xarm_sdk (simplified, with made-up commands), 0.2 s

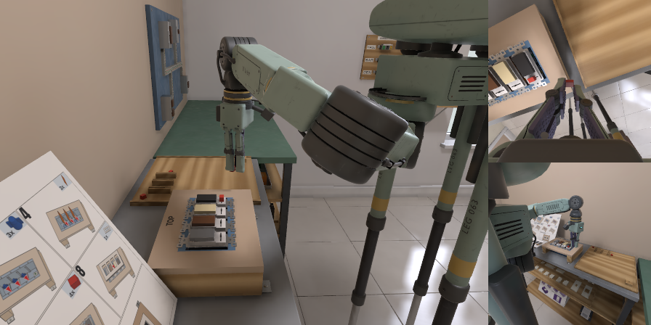R 550 -117 134, 0 -1 -100, -53 -84 1, 13. Base. Camera 700 553 405, -23 -90 -37, -97 23 2
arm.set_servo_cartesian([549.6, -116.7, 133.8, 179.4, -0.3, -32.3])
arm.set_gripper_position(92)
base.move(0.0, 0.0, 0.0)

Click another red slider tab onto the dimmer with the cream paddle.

arm.set_servo_cartesian([574.3, -56.5, 139.6, 180.1, -0.1, -19.4])
arm.set_gripper_position(58)
base.move(0.0, 0.1, 0.0)
